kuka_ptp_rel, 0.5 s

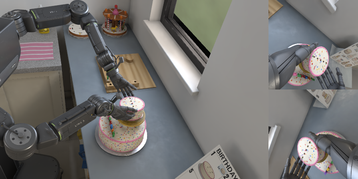R joints 71 26 -80 82 66 -40 135, 641 39 1131, 19 95 -25, 59 -31 -75, 16, tips 58 74 72, 26 99 98, 4 106 103, -16 100 99, -36 84 85. L joints 99 43 -120 97 57 -21 171, 632 99 1132, 39 -88 -26, -51 -45 74, 16, tips 58 -74 73, 26 -99 98, 5 -106 104, -17 -99 99, -37 -85 85. Torso joints 880. Base. Camera 678 -719 1909, -1 75 -67, 98 12 12

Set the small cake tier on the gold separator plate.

R: PTP_REL {A1 -0.39, A2 0.01, A3 -0.07, A4 -0.18, A5 -0.29, A6 0.54, A7 -0.11}
R: GRIP(1.1)
R: SET_middle({middle_x -0.2, middle_y -1.1, middle_z 1.2})
L: PTP_REL {A1 -1.57, A2 0.42, A3 1.63, A4 -0.24, A5 -0.01, A6 -0.54, A7 -1.21}
L: GRIP(0.7)
